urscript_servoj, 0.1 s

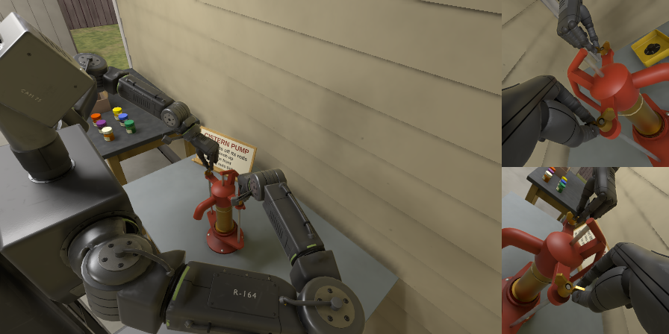R joints 78 53 -84 122 83 -46 -2, 437 -59 302, 5 13 -99, 33 93 14, 0, tips 13 32 105, 14 47 106, 5 38 53, -9 36 47, -19 36 43. L joints 111 60 -123 126 92 -27 -3, 434 116 301, 6 -13 -99, -43 89 -14, 0, tips 13 -30 105, 14 -44 106, 5 -38 53, -9 -36 47, -18 -35 43. Torso joints 804. Base. Camera 83 -470 893, 51 56 -66, 76 -65 4
servoj([1.3681, 0.9271, -1.4731, 2.1370, 1.4559, -0.7946, -0.0338]) # right
rq_move(255) # right
set_thumb([0.013, 0.032, 0.105]) # right
set_index([0.014, 0.047, 0.106]) # right
set_middle([0.005, 0.038, 0.053]) # right
set_ring([-0.009, 0.036, 0.047]) # right
set_little([-0.019, 0.036, 0.043]) # right
servoj([1.9441, 1.0453, -2.1526, 2.2003, 1.6054, -0.4692, -0.0473]) # left
rq_move(255) # left
set_thumb([0.013, -0.030, 0.105]) # left
set_index([0.014, -0.044, 0.106]) # left
set_middle([0.005, -0.038, 0.053]) # left
set_ring([-0.009, -0.036, 0.047]) # left
set_little([-0.018, -0.035, 0.043]) # left
set_torso([0.804])
set_base([0.000, 0.000, 0.0000])

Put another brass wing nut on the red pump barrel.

servoj([1.3670, 0.9263, -1.4736, 2.1357, 1.4553, -0.7937, -0.0346]) # right
rq_move(254) # right
set_thumb([0.013, 0.031, 0.104]) # right
set_index([0.014, 0.048, 0.106]) # right
set_little([-0.018, 0.035, 0.043]) # right
rq_move(254) # left
set_thumb([0.014, -0.028, 0.105]) # left
set_index([0.014, -0.046, 0.107]) # left
set_base([0.000, 0.000, 0.0002])
